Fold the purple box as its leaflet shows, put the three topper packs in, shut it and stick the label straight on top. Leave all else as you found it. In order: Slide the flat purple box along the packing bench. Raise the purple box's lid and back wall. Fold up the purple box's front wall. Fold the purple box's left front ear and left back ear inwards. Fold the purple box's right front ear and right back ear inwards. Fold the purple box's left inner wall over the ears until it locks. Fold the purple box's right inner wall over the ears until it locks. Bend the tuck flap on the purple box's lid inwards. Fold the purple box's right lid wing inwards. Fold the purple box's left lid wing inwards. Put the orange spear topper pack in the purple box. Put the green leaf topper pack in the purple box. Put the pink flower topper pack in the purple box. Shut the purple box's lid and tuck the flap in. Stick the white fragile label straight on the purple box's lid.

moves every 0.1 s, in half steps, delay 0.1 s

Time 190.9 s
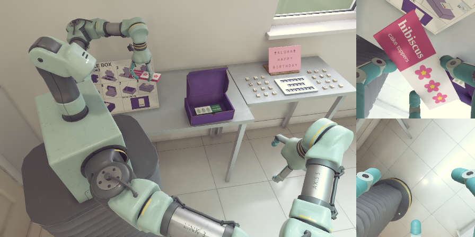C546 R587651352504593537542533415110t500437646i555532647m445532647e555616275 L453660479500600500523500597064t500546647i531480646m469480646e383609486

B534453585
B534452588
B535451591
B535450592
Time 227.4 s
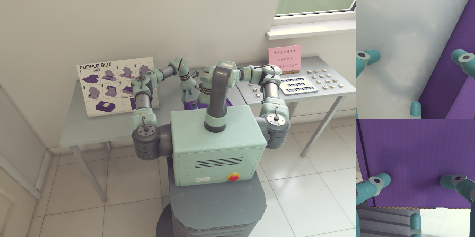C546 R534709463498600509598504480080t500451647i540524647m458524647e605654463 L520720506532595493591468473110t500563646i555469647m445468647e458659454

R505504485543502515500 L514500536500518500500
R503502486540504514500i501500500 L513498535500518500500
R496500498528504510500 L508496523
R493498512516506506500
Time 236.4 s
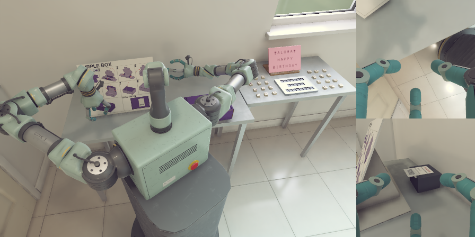C546 R480691539404509525526550583080t500452647i541524647m458524647e575652477 L397684435493599516597503522049t500533646i528484646m472484646e356628371

hold
hold
hold
hold
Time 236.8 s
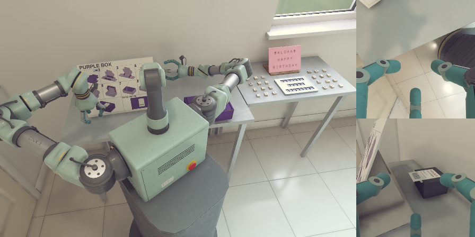C546 R477691539403509524525550583080t500452647i541524647m458524647e574652477 L397683433493598516597504523049t500533646i528484646m472484646e356628370

L495500496
hold
hold
hold
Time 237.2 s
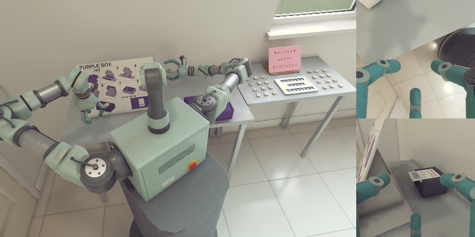C546 R476691539403509524525550583080t500452647i541524647m458524647e574652477 L396684433493599516597503524049t500533646i528484646m472484646e355628370

hold
hold
hold
R473512503t500503500i498499500m502499500
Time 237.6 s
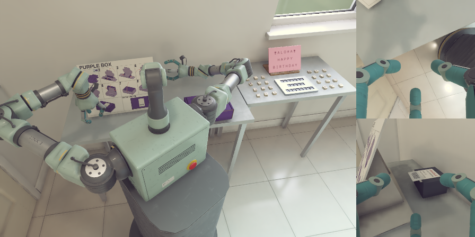C546 R477692539403509524525550583080t500452647i541524647m458524647e574652477 L396684433493599516597503523049t500533646i528484646m472484646e356628370

R448528508t500511500i490495500m509494500
R427542512t500512500i489494500m510494500
R420544513502498499500t500512500i489494500m511494500
R420542513t500513500i489493500m511494500
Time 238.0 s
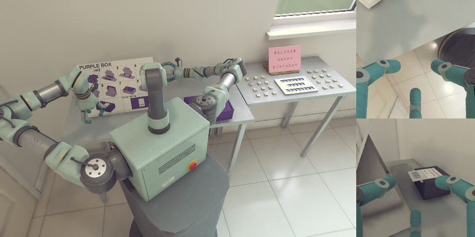C546 R465699541403509523524550583055t500465647i531518647m469518647e565655482 L396684433493599516597503523049t500533646i528484646m472484646e356628370

R420540513t500513500i489493500m511493500
R420540516t500513500i489494500m511493500
R420540516t500504499i494497498m506497498
R418538517t500512495i484491492m516491493
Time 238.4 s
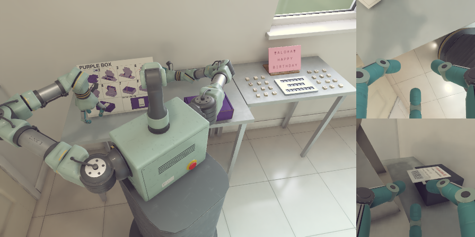C546 R453705544403509523524550583031t500477647i520512647m479512647e552661488 L396684433493599516597503523049t500533646i528484646m472484646e356628370

R423536514t500503499i496497498m504498498
R444522510t500511496i488493495m512493495
Rt500496503i506503504m495502504
R494500499500502500500t500502499i497498499m503498499
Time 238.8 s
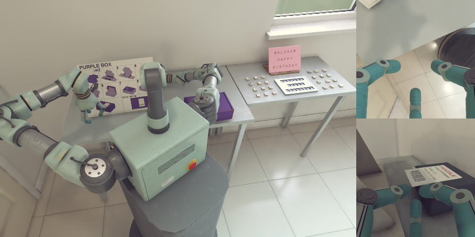C546 R443710546403509523524550583011t500485644i511506643m488507643e541666490 L396684433493599516597503523049t500533646i528484646m472484646e356628370

Rt500494503i507504504m493504504
hold
R498496497
R487498499i503502501
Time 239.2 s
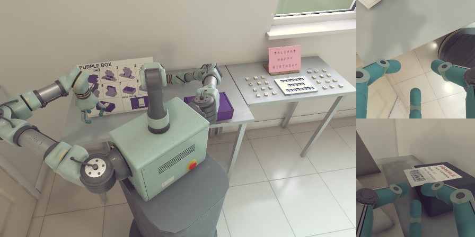C546 R443710546403509523525550583024t500480647i517510646m482510647e541666490 L396683433493599516597503523049t500533646i528484646m472484646e356628370

R475498502
R467500505
R467500505
R467500505
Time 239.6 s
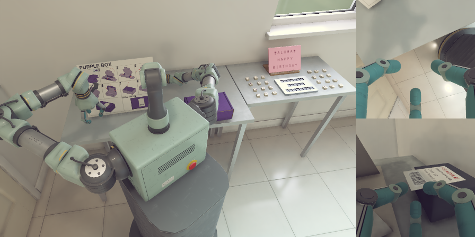C546 R438711547403509523524550583026t500479647i518511647m482511647e537667490 L396684433493599516597503523049t500533646i528484646m472484646e356628370

R470498505
R469496503
R472496504
R479496501
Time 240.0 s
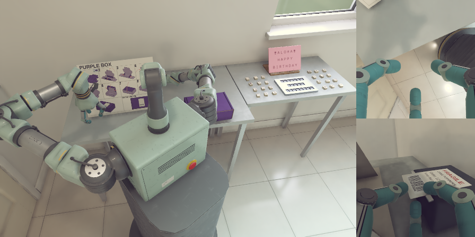C546 R433711549403509523525550583026t500479647i518511647m482511647e532668491 L396684433493599516597503523049t500533646i528484646m472484646e356628370

hold
R498496497
R500496496
hold
Rt500504500i496498500m504498500
Rt500505500m505497500
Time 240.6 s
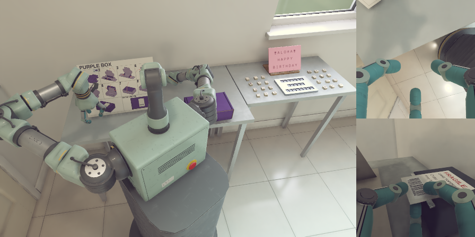C546 R432711549403509523525550583025t500480647i518510647m482510647e530668491 L396684433493599516597503523049t500533646i528484646m472484646e356628370

Rt500505500i495497500
Rt500505500i495497500m505497500
Rt500505500i495497500m505497500
Rt500505500i495497500m505497500
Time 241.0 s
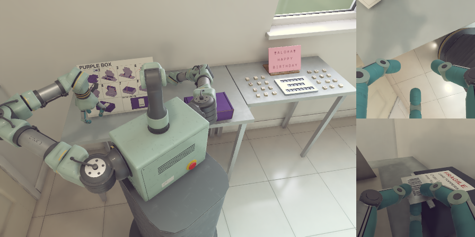C546 R432711549403509523525550583012t500486647i512507647m488507647e530668491 L396684433493599516597503523049t500533646i528484646m472484646e356628370

Rt500505500i495497500m505497500
Rt500505500i495497500m505497500
Rt500505500i495497500m505497500
Rt500501499i498499498m503498498
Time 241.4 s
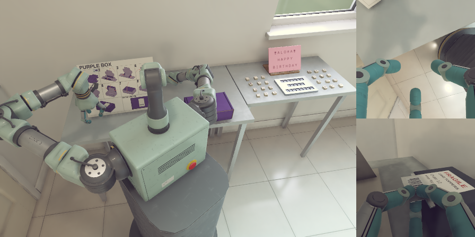C546 R432711549403509523525550583002t500491647i508504648m492505648e530668491 L396684433493599516597503523049t500533646i528484646m472484646e356628370

Rt500504497i494497496m507496495
Rt500507495i490495493m511494492
Rt500508495i489495493m512493492
R501488494i490495494
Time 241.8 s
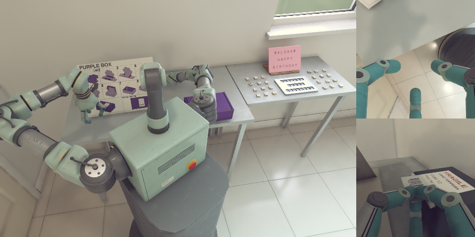C546 R432711549403509523525550583000t500492646i506503646m493504647e530669491 L396684433493599516597503523049t500533646i528484646m472484646e356628370

R501482494
R502476492i490495494
R502474489
R505472485
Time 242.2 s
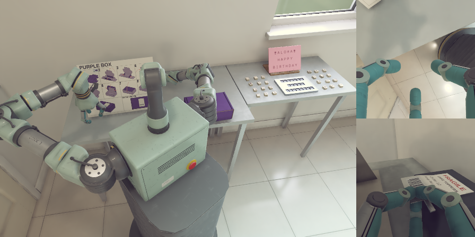C546 R432709548403509523525550583000t500493645i506503646m493504646e532667491 L396684433493599516597503523049t500533646i528484646m472484646e356628370

R504466483
R504460481
R507454481
R514448484
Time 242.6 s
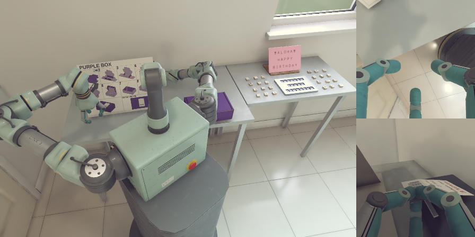C546 R433703546403509523525550583000t500493645i506503646m493504646e536663491 L396684433493599516597503523049t500533646i528484646m472484646e356628370

R517448486
R515462490
hold
hold
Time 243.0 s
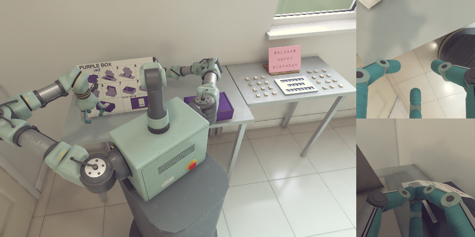C546 R435697545403509523525550583000t500493645i506503646m493504646e541659491 L396683433493599516597503523049t500533646i528484646m472484646e356628370

hold
hold
hold
B499497497
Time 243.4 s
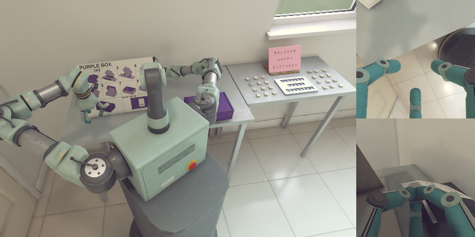C546 R435697545403509523525550583000t500493645i506503646m493504646e541659491 L396684433493599516597503523049t500533646i528484646m472484646e356628370

B496489486
B491477471
B486465455
B481455442
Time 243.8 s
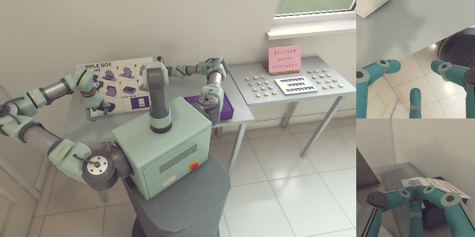C546 R454696550405510530531549581000t500493645i506503646m493504646e558659489 L407684441495599516599502517050t500533646i528484646m472484646e364628381

B478447431
B475441425
B474439421
R497494495 B473440421
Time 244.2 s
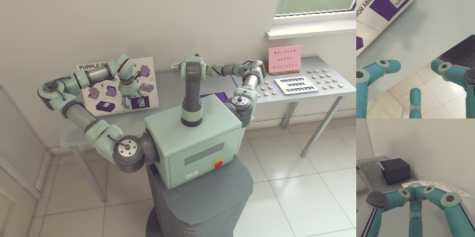C546 R518697558413509548546550574000t500493645i506503646m493504646e606659478 L451684462497599517600503497050t500533646i528484646m472484646e395628411

B474443425
B477448433
B481456443
B486466455
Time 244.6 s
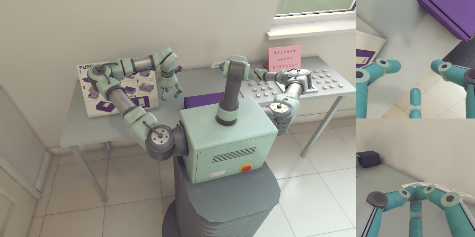C546 R579697553424509564559550564000t500493645i506503646m493504646e649659458 L494683471500599517597504478050t500533646i528484646m472484646e428628432

B491478471
B497490487
hold
hold
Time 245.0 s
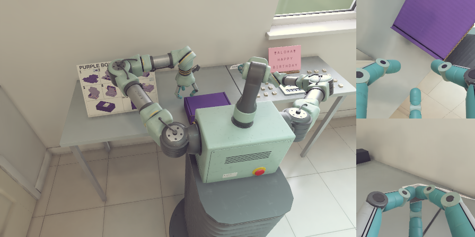C546 R594697550427509568562550560000t500493645i506503646m493504646e659659452 L505683473501599517596504473050t500533646i528484646m472484646e438629437

hold
hold
hold
hold
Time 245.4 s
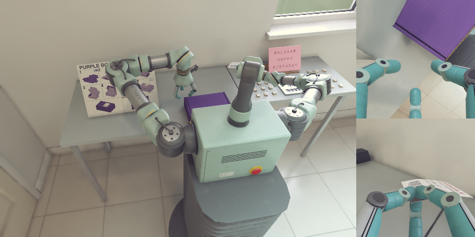C546 R594697551427509568562550560000t500493645i506503646m493504646e659659451 L505684473501599517596503473050t500533646i528484646m472484646e438628438

hold
hold
R478476469494492502500 L496498498t500496500i497502500m503502500
R464456440488486503500 Lm504502500
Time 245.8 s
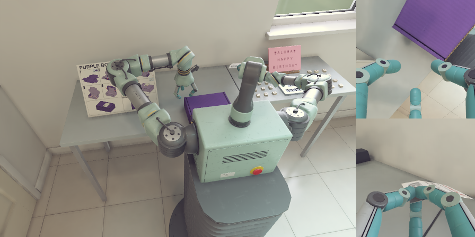C546 R592695549426510566561551561000t500493645i506503646m493504646e660658451 L505684473501599517596503473047t500532646i527484646m473484646e438628437

R450440416482480505500 Lt500496500
R444440410480476506500 Li497502499m503502499
R440448408479474504500 Lt500491497i488507496m512507496
R437456407477474505500 Lt500498500i498501500m503502500
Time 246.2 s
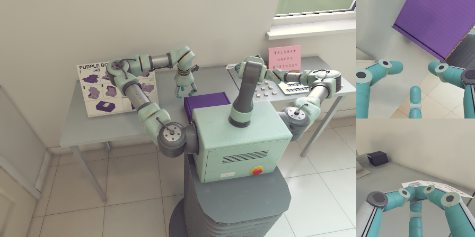C546 R583686534417514555551560562000t500493645i506503646m493504646e665648447 L505683473501599517596503473032t500525645i520488644m480488645e438628437

R435464404477474505500 Lt500493498i492505498m509505497
R436474401477474505500 Lt500504502i505497503m494497503
R435484399477474505500 Lm494497502
R435492399477474505500 L503498501
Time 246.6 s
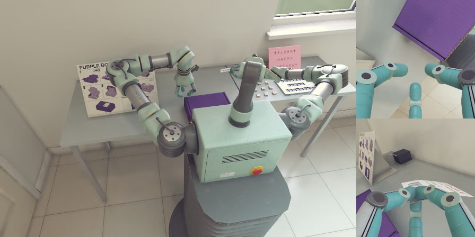C546 R572683517410518540540570559000t500493645i506503646m493504646e666641445 L505683473501599517596503473036t500527646i523487647m478487647e438628437

R433498400477472505500 L518498517498502501500
R433502400478472507500 L537500535496502500500i501499500
R434508402478472507500 L553500552494502502500
R436514401478474507500 L559502557494502502500
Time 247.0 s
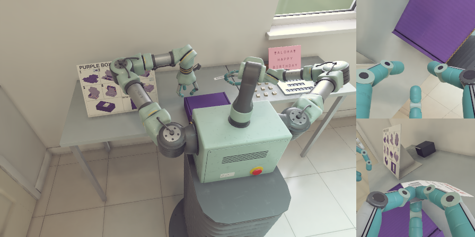C546 R562683502405519525530577556000t500493645i506503646m493504646e665639446 L510684478501599515596503472040t500528647i524486647m476486647e444628442

R437520403477474505500 L561500558494504502500
R439522406477474505500 L560500556494504502500
R457516433 L558500556494504502500
R476510463492490503500 L556500557494502502500
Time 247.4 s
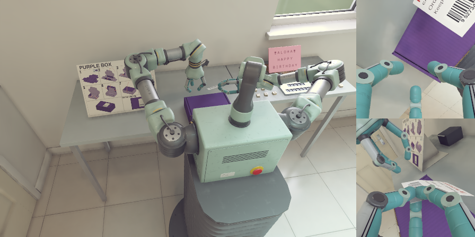C546 R552687487402518509520585549000t500493645i506503646m493504646e661640450 L520684488500599510595503470040t500528647i524486647m476486647e458627448

L559500557496502500500
R498498497 L560500556496502500500
L559500555496504500500
L554500553496504500500
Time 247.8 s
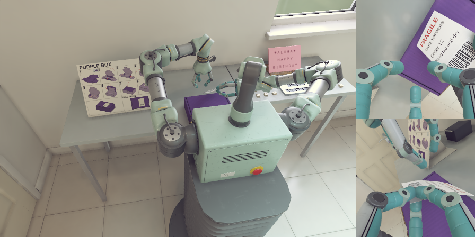C546 R551688485402517507518585549000t500493645i506503646m493504646e661640450 L530685498499600507595503468040t500528647i524486647m476486647e473627453

L538498537
hold
L503498501500500500500
L496498498
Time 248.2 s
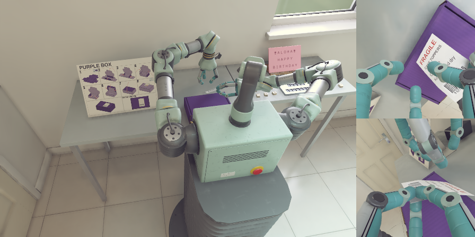C546 R552688485402517507518585549000t500493645i506503646m493504646e661640450 L536685503499600505594503467040t500528647i524486647m476486647e481627455

hold
hold
hold
hold
hold
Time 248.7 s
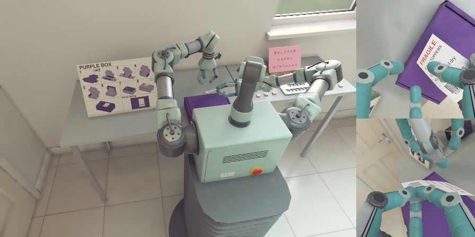C546 R551688485402517507518585549000t500493645i506503646m493504646e661640450 L535685503499600505594503467040t500528647i524486647m476486647e481627455

R498498497
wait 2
R501512497498502501500
R501526497495504503500 L499500498
R502538496486504504500 L504516495
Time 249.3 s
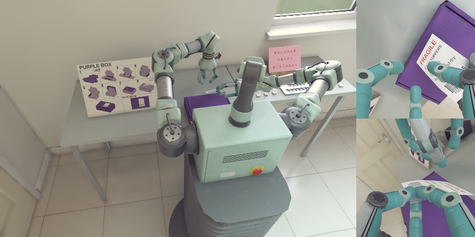C546 R552690485402516508518586547000t500493645i506503646m493504646e661642450 L535685503499600505594503467040t500528647i524486647m476486647e481627455

R501536494482504505500 L510536493
R501530490473504503500 L515552490
R501526483467506500500 L517556489
R501522480463506498500e500510500 L517556486e510528505
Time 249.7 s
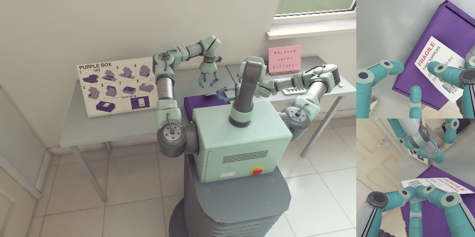C546 R552696485402516508518592535000t500493645i506503646m493504646e661646451 L537692502499600505594503467040t500528647i524486647m476486647e482632456

R501522476462506496500e502508499 L516556485e507548507
R503524475463504495500e497508502 L515556483
R502524477466504496500e499504503 L514554481
R502518484475502497500e493504504 L508536487
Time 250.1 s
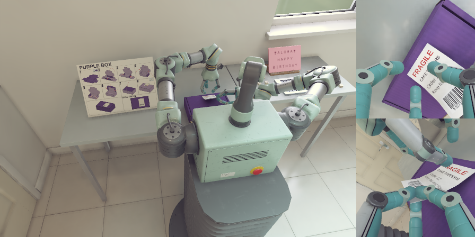C546 R553700481402519507520597513000t500493645i506503646m493504646e661647450 L540703500499600505594503467040t500528647i524486647m476486647e483639457

R499508491e498504504 L503516493
Re495500503 L500504496
hold
hold
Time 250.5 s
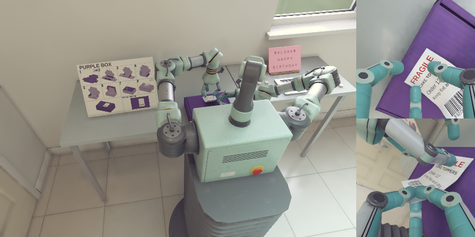C546 R553702480402520507521598507000t500493645i506503646m493504646e661648451 L541705499499600505594503467040t500528647i524486647m476486647e483641457

hold
hold
hold
L498508497504500500500
L498520494507500500500
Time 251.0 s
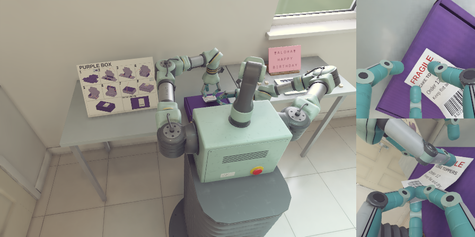C546 R553702480402520507521598507000t500493645i506503646m493504646e661647451 L541705499499600506594503467040t500528647i524486647m476486647e483641457

L498526494
L500524496
hold
L501510497501500502500
